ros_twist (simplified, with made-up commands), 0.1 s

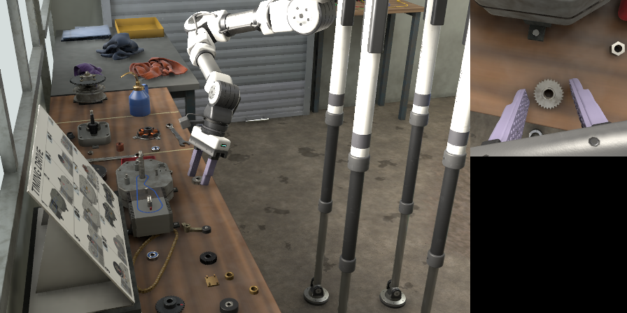R 545 207 17, 31 21 -93, 58 -81 1, 51. Base. Camera 491 1485 690, -3 -90 -43, -100 3 0

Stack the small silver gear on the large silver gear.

twist: {linear: {x: 0.000, y: 0.000, z: 0.000}, angular: {x: 0.00, y: 0.00, z: 0.00}}
gripper: {position: 0.011}
cmd_vel: {linear: {x: 0.000, y: 0.000}, angular: {z: 0.00}}
